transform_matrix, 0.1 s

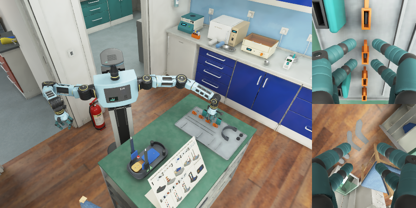R 253 -400 234, 0 0 -100, 26 97 0, 37, tips 19 -27 132, 19 27 131, -19 27 131, -19 -27 131. L 323 724 57, 0 0 -100, 51 -86 0, 22, tips 19 19 131, 19 -19 131, -19 -19 131, -19 19 131. Base. Camera 1357 -39 1314, -72 20 -67, 27 96 -1
right matrix: -0.966 0.257 0.001 0.253 0.257 0.966 0.000 -0.400 -0.001 0.000 -1.000 0.234; gripper: 0.037; thumb: 0.019 -0.027 0.132; index: 0.019 0.027 0.131; middle: -0.019 0.027 0.131; ring: -0.019 -0.027 0.131
left matrix: 0.862 0.506 0.000 0.323 0.506 -0.862 0.001 0.724 0.001 -0.001 -1.000 0.057; gripper: 0.022; thumb: 0.019 0.019 0.131; index: 0.019 -0.019 0.131; middle: -0.019 -0.019 0.131; ring: -0.019 0.019 0.131
base: 0.000 0.000 0.000

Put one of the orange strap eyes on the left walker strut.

right matrix: -0.966 0.257 0.002 0.252 0.257 0.966 0.001 -0.400 -0.002 0.002 -1.000 0.234
left matrix: 0.862 0.507 0.001 0.324 0.507 -0.862 0.001 0.722 0.001 -0.001 -1.000 0.057; gripper: 0.023; ring: -0.019 0.019 0.132
